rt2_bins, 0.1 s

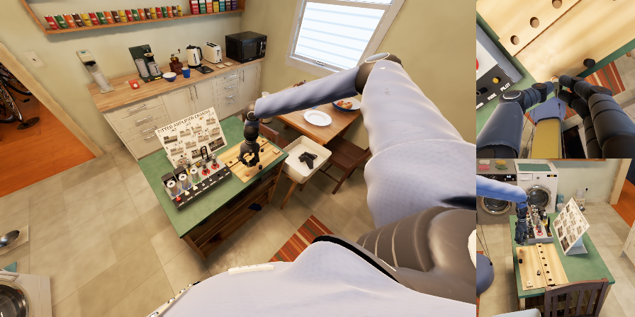R 722 -262 961, 1 0 -100, -25 -97 0, 6, tips 0 -14 177, 15 15 178, -15 15 178. Base. Head -17 49. Camera 147 -16 1720, 62 -20 -76, -29 -96 1

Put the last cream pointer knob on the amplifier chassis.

0 127 141 131 128 127 99 255 128 129 128 128 127 127 128 127 128 128 128 128 128 128
